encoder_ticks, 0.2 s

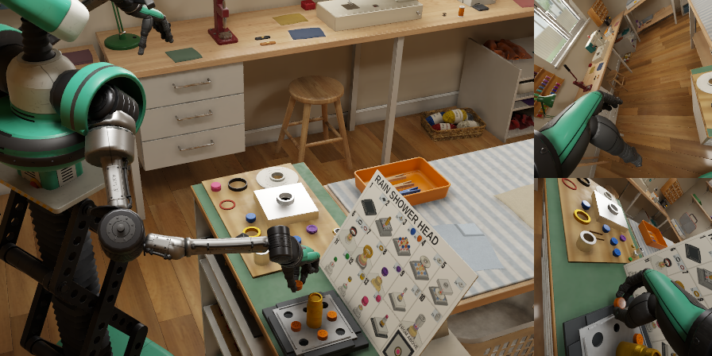R joints -46 33 58 91 87 -65 -68, 170 -628 72, 2 -9 -100, 97 23 0, 17, tips 16 30 124, 24 62 125, 7 63 126, -10 42 57, -22 41 52. L joints 77 36 -53 117 54 -108 62, 453 88 404, 0 0 -100, -100 0 0, 96, tips 15 12 123, 21 -106 124, 4 -106 125, -13 -107 122, -28 -104 102. Torso joints 390. Base. Camera -844 -1313 1189, 66 50 -56, 61 -80 0
1519,2425,2709,3080,3035,1313,1270,17,16,30,124,24,62,125,7,63,126,-10,42,57,-22,41,52,2920,2452,1450,3378,2665,821,2750,96,15,12,123,21,-106,124,4,-106,125,-13,-107,122,-28,-104,102,390,0,0,2048

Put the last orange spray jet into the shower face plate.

1549,2470,2723,2948,3081,1270,1146,3,16,38,122,23,60,125,6,59,124,-10,42,57,-21,41,52,2919,2453,1450,3378,2665,821,2750,96,15,12,123,21,-106,124,4,-106,125,-13,-107,122,-28,-104,102,390,0,0,2048
